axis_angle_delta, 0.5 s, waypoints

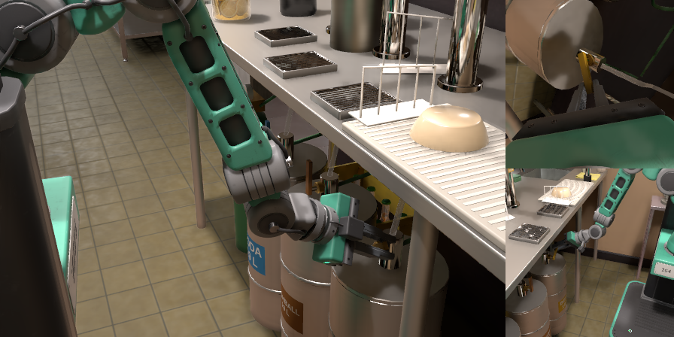R 58 -614 587, 10 -84 -53, 63 -36 69, 18. Camera -680 -205 1174, 86 -20 -46, -24 -97 -3

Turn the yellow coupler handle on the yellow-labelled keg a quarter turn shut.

position: -1.2 -0.2 -2.8; rotation: -0.10 -0.86 -0.50 23.6; gripper: 0.0
